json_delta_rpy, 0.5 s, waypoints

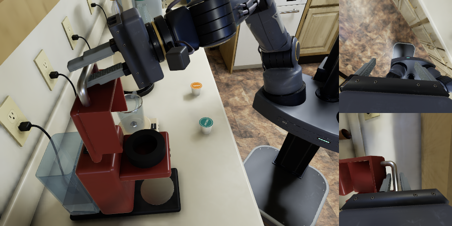R 764 -298 420, 82 -53 -22, 15 -16 97, 24. L 318 202 363, 0 0 -100, 0 -100 0, 110. Camera 885 17 612, -50 -51 -70, -67 74 -7

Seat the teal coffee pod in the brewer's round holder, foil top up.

{"right": {"position": {"x": -81.8, "y": 45.9, "z": 8.7}, "rotation": {"roll": 5.9, "pitch": -1.7, "yaw": -3.9}}, "left": {"position": {"x": -0.4, "y": 0.2, "z": 0.1}}}
